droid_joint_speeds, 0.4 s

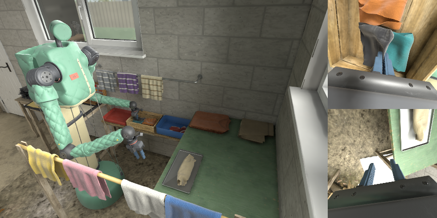R joints 13 14 -13 107 12 -98 -74, 742 -231 976, 32 0 -95, 95 1 32, 41. L joints -34 10 23 104 8 -71 -17, 244 569 669, 0 22 -98, -1 -98 -22, 4. Torso joints 944. Base. Camera 1306 -1072 1974, -34 78 -53, 93 37 -6

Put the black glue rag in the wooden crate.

[0.00, 0.00, 0.00, 0.00, 0.00, 0.00, 0.00, 0.63, 0.01, 0.01, 0.01, -0.06, 0.28, -0.03, -0.10, 0.98, 0.000, 0.000, 0.000, 0.000]
